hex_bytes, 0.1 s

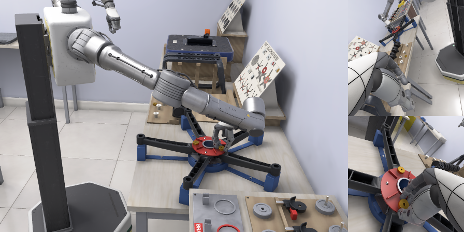R 224 746 1186, 0 100 -1, -70 1 72, 17, tips 16 33 134, 26 67 135, 7 66 135, -11 47 60. L -360 528 2119, 0 100 0, -54 0 84, 4, tips 17 -36 122, 19 -66 124, 7 -47 80, -11 -43 71. Base. Camera 1620, 2 46 89, 100 -4 0

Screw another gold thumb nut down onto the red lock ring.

804804804801809ABAFA6800800800800800800800800800800800800800800800800800800F6F800800800800800800800800800800800800800800800
